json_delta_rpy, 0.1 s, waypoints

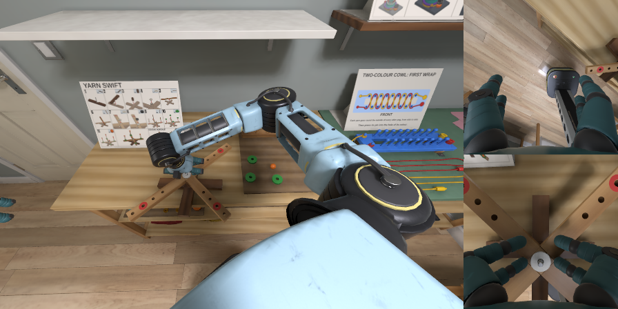R 483 -110 87, 29 -23 -93, -61 -80 1, 34, tips 19 -26 110, 19 25 111, -19 27 112, -19 -27 112. L 467 314 282, 0 0 -100, 0 -100 0, 112, tips 19 66 131, 19 -66 131, -19 -66 131, -19 66 131. Base. Head -37 51. Camera 115 -44 586, 51 -38 -77, -60 -80 0

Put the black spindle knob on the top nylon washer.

{"right": {"position": {"x": 0.4, "y": -0.7, "z": 0.2}, "rotation": {"roll": 0.1, "pitch": 0.6, "yaw": 0.0}, "grip": 0.33, "thumb": {"thumb_x": 0.0, "thumb_y": -0.7, "thumb_z": 0.0}, "index": {"index_x": 0.0, "index_y": 3.0, "index_z": -0.4}, "middle": {"middle_x": 0.0, "middle_y": 0.2, "middle_z": -0.3}, "ring": {"ring_x": 0.0, "ring_y": -0.3, "ring_z": -0.2}}, "left": {"position": {"x": 0.2, "y": -0.3, "z": 0.0}, "rotation": {"roll": 0.0, "pitch": -0.1, "yaw": 0.0}}, "base": {"forward": -0.3, "left": -0.2, "turn_left": 0.0}, "head": {"pan": 0.5, "tilt": 0.0}}
